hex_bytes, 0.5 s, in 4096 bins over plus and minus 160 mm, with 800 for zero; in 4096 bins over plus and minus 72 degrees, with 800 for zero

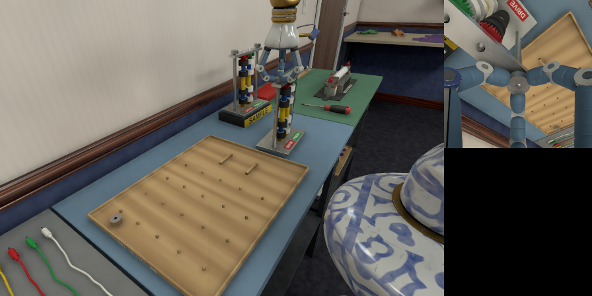R 150 214 692, 1 100 0, -29 0 -96, 20, tips 0 -18 132, 16 9 132, -16 9 132. Base. Camera 1220, -2 52 85, 100 4 0

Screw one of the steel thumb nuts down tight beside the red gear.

8008008007FB7FEE4BF6E80082F7E27C47DD7BB8377E37C9800800800
